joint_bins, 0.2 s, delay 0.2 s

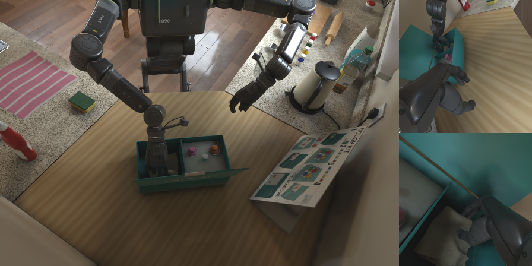R joints 89 25 -111 74 49 -49 78, 649 -139 61, 12 -1 -99, 99 -7 12, 26, tips 15 26 124, 24 67 125, 6 68 125, -10 41 66, -22 39 60. L joints 103 58 -112 100 121 -49 -45, 452 214 143, -1 0 -100, -29 96 0, 44, tips 15 -17 124, 24 -76 126, 6 -76 125, -10 -40 66, -22 -39 59. Torso joints 392. Base. Camera 1045 -199 988, -49 22 -85, 22 97 12

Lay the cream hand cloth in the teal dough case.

131 129 129 132 124 125 130 71 128 128 128 128 128 128 128 128 128 128 128 128 128 128 128 128 128 128 128 128 128 128 115 128 128 128 128 128 128 128 128 128 128 128 128 128 128 128 128 128 128 128
